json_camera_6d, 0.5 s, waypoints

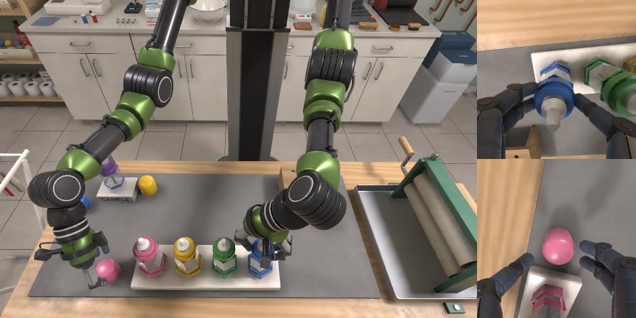R -330 256 643, -2 66 75, -36 -70 61, 59, tips 0 -38 145, 12 38 146, -12 38 146. L 54 205 613, -1 66 75, -98 -14 11, 43, tips 0 29 145, 12 -31 146, -12 -31 146. Base. Camera 734, 2 -66 -75
{"right": {"position": [-0.330, 0.256, 0.643], "rotation": [-0.932, 0.261, -0.253, -0.363, -0.702, 0.613], "gripper": 0.059, "thumb": [0.000, -0.038, 0.145], "index": [0.012, 0.038, 0.146], "middle": [-0.012, 0.038, 0.146]}, "left": {"position": [0.054, 0.205, 0.613], "rotation": [-0.184, 0.737, -0.651, -0.983, -0.144, 0.115], "gripper": 0.043, "thumb": [0.000, 0.029, 0.145], "index": [0.012, -0.031, 0.146], "middle": [-0.012, -0.031, 0.146]}, "base": [0.000, 0.000, 0.000]}

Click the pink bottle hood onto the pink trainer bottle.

{"right": {"position": [-0.331, 0.286, 0.678], "rotation": [-0.932, 0.260, -0.252, -0.362, -0.702, 0.613], "gripper": 0.047, "thumb": [0.000, -0.032, 0.145], "index": [0.012, 0.030, 0.146], "middle": [-0.012, 0.030, 0.146]}, "left": {"position": [0.054, 0.205, 0.612], "rotation": [-0.188, 0.736, -0.651, -0.982, -0.149, 0.115], "gripper": 0.058, "thumb": [0.000, 0.038, 0.145], "index": [0.012, -0.040, 0.146], "middle": [-0.012, -0.039, 0.146]}, "base": [0.000, 0.000, 0.000]}
